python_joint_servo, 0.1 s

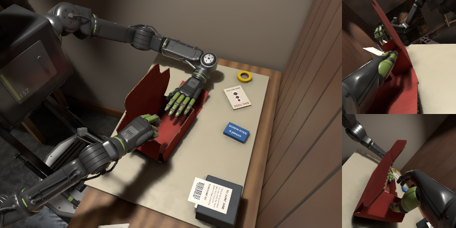R joints 62 26 -62 97 92 -45 -28, 472 82 140, 8 48 -87, 14 86 49, 60, tips 15 10 124, 24 85 125, 6 85 125, -10 40 66, -22 39 59. L joints 35 46 -26 60 122 -96 -88, 446 291 8, -10 -56 -83, -7 83 -55, 29, tips 50 -104 76, 27 -144 97, 4 -153 102, -18 -144 97, -39 -125 82. Torso joints 357. Base. Camera 809 -256 895, -34 47 -81, 84 54 -3
right.servo_j([1.074, 0.454, -1.074, 1.688, 1.601, -0.778, -0.482])
right.gripper.move(0.060)
right.move_thumb(0.015, 0.010, 0.124)
right.move_index(0.024, 0.085, 0.125)
right.move_middle(0.006, 0.085, 0.125)
right.move_ring(-0.010, 0.040, 0.066)
right.move_little(-0.022, 0.039, 0.059)
left.servo_j([0.611, 0.802, -0.449, 1.046, 2.123, -1.679, -1.542])
left.gripper.move(0.029)
left.move_thumb(0.050, -0.104, 0.076)
left.move_index(0.027, -0.144, 0.097)
left.move_middle(0.004, -0.153, 0.102)
left.move_ring(-0.018, -0.144, 0.097)
left.move_little(-0.039, -0.125, 0.082)
torso.move(0.357)
base.move(0.000, 0.000, 0.000)

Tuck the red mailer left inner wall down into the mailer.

right.servo_j([1.078, 0.489, -1.066, 1.715, 1.598, -0.789, -0.456])
right.gripper.move(0.050)
right.move_thumb(0.015, 0.011, 0.124)
right.move_index(0.024, 0.072, 0.125)
right.move_middle(0.007, 0.073, 0.125)
right.move_little(-0.021, 0.039, 0.060)
left.servo_j([0.610, 0.791, -0.469, 1.023, 2.101, -1.681, -1.536])
left.gripper.move(0.031)
left.move_thumb(0.051, -0.102, 0.079)
left.move_index(0.027, -0.143, 0.097)
left.move_middle(0.004, -0.152, 0.102)
left.move_ring(-0.018, -0.144, 0.098)
left.move_little(-0.041, -0.120, 0.088)
